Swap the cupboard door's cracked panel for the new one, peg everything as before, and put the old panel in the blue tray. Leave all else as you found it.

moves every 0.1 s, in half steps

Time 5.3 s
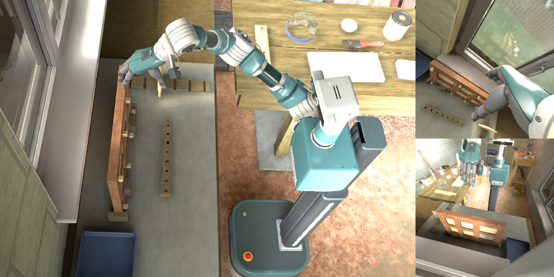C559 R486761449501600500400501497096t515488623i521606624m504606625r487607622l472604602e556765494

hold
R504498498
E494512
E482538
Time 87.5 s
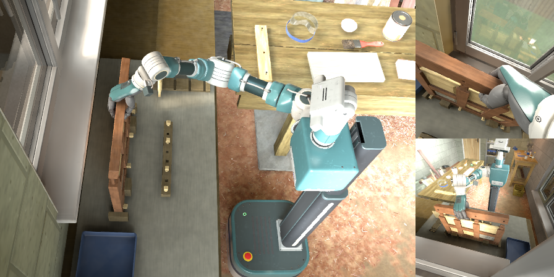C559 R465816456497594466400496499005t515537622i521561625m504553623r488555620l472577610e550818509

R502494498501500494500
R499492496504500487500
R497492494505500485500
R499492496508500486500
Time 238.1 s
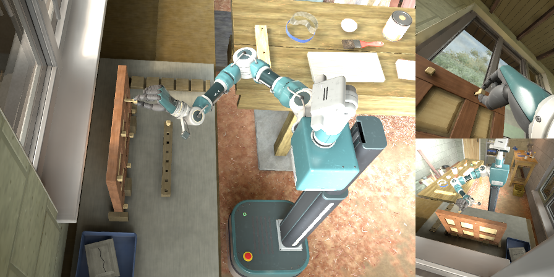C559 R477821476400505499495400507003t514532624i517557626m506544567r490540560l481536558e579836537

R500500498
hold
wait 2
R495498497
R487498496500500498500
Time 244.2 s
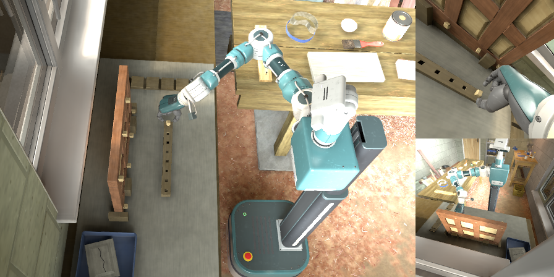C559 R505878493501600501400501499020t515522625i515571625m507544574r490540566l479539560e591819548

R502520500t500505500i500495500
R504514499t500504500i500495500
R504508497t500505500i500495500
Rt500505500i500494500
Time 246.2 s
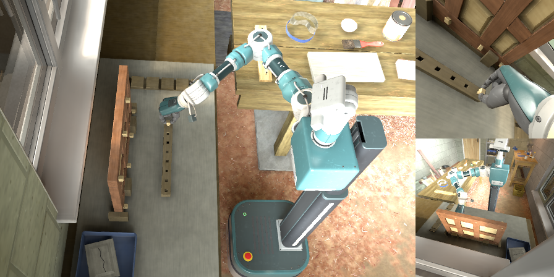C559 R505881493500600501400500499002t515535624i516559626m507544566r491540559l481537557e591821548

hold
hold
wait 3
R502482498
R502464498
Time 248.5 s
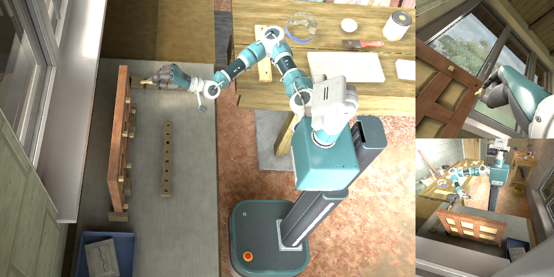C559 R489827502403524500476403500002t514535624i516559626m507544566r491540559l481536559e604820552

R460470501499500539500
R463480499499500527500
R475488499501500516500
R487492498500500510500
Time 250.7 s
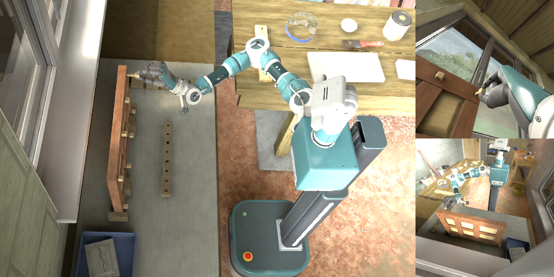C559 R477821503400498500502400508002t514535624i516559626m507544566r491540559l481536559e591829546

hold
hold
R495498497500500498500
R487498496e489492498
R481498497500500498500e485494495
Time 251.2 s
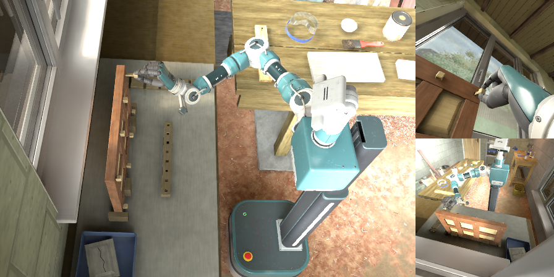C559 R475821503400499500501400508002t514535624i516559626m507544566r491540559l481536559e590829545

R479496498500500498500e486502492
R475498497
R471500497
R469500498
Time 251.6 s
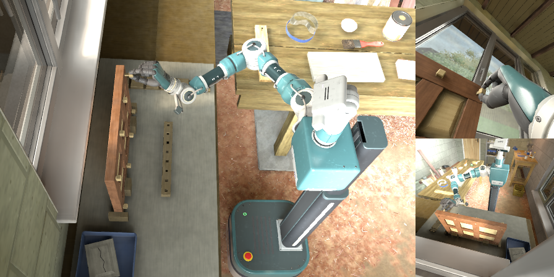C559 R470821503400500500500400508002t514535624i516559626m507544566r491540559l481536559e587830544

R471498497500500498500
R477498498
R484498499
hold
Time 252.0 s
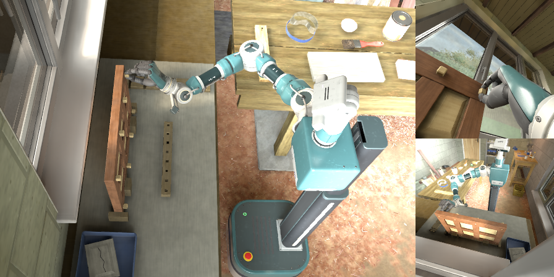C559 R467821503400501500499400509002t514535624i516559626m507544566r491540559l481536559e584831542

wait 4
Rt502514495i502485494l500499501
R493498497t501500500i500499500l500501500
Rt500499500i500501500l500501500
Rt500499500i500502500l501500500
Rt500498500i500502500l501500500
Rt501497500i500502500
Rt501490501i499509500m500500502r500500502l500501500
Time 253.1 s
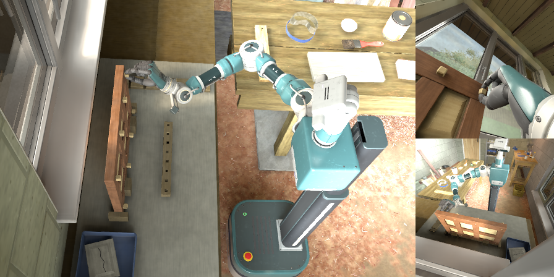C559 R467821503400501500499400509005t514533623i516561626m507544566r491540558l480536559e584831542

Rt501483501i499517499r500500504
R498500498t502475501i499524499m500500502r500499504l499502501
R502502498t502474500i500516499m500500502r500500502l500501500
R506502499t502479500i500504500m500500506r500500502l500501500
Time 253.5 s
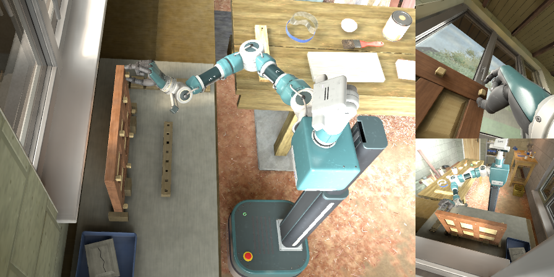C559 R467820503400501500499400509025t515523623i515581625m507544568r491540562l479537559e584830542

R511506496t501480500i500497501r500500502l500501500
R520504496t501486500i500496501
R530498498t500495500r499500502
R550498505t500500501
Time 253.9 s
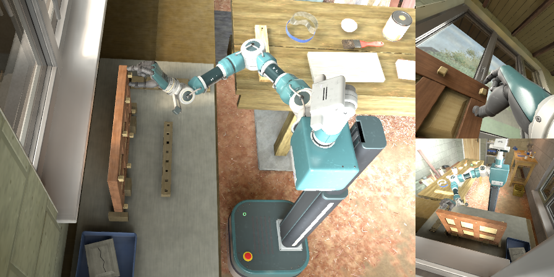C559 R470821503400501500499400509046t516501623i515580625m507544574r490540564l479538559e587830544

R568500514t499510501
R582502527t499512501r500501501
R589506538t499510500
R585508541
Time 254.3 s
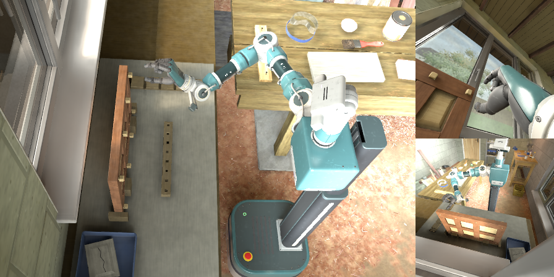C559 R486822509400501500499400509035t515512625i515579626m507544574r490540566l479539560e601824551

R574506535
R555504524t500501500
R537504515
R522502510
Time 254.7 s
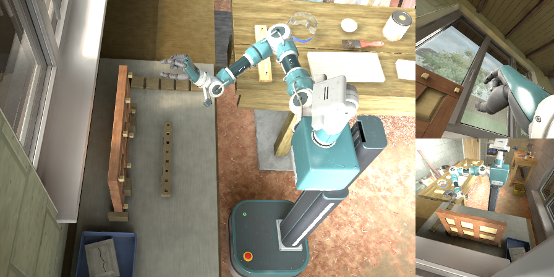C559 R499823515400501500499400509033t515514624i515579626m507544574r490540566l479539559e611818554

R513500506
hold
hold
hold
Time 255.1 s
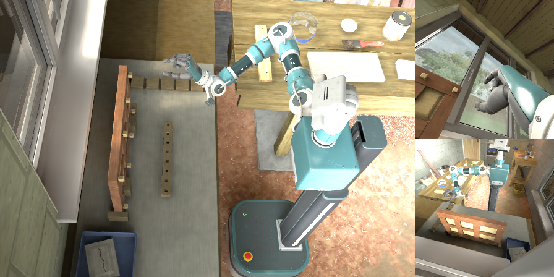C559 R500824516400501500499400508033t515514624i515579626m507544574r490540566l479539559e612817554

hold
hold
R504498497
hold
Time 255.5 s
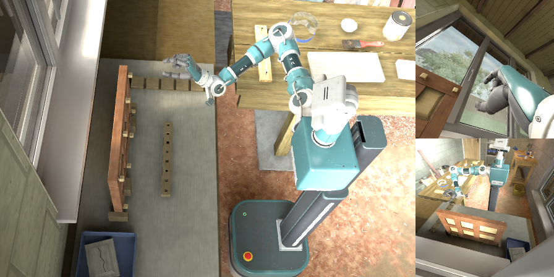C559 R500823516400501500499400509033t515514624i515579626m507544574r490540566l479539559e612817554

hold
hold
hold
hold
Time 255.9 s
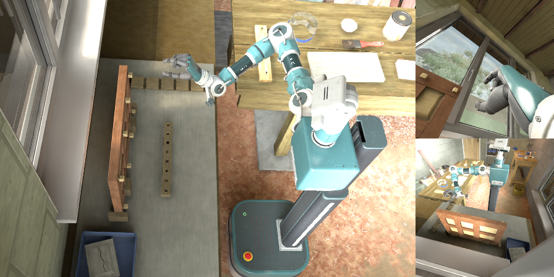C559 R500823516400501500499400509033t515514624i515579626m507544574r490540566l479539559e612817554

done
